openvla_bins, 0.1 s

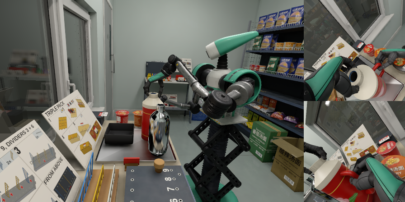R -6 50 1111, 8 40 -91, -99 -4 -10, 1, tips 15 39 124, 21 54 125, 4 55 125, -13 55 122, -28 60 110. L 13 -41 994, -6 96 29, 97 13 -21, 50, tips 6 -16 123, 24 -79 125, 5 -83 125, -13 -76 122, -28 -76 109. Base. Camera 519, 6 -96 -28

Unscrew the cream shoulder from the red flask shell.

128 128 128 128 128 128 0 128 128 128 128 128 128 128 128 128 128 128 128 128 128 128 128 128 128 129 105 121 92 129 128 128 127 127 128 128 128 128 128 128 128 128 128 128 128 128 128
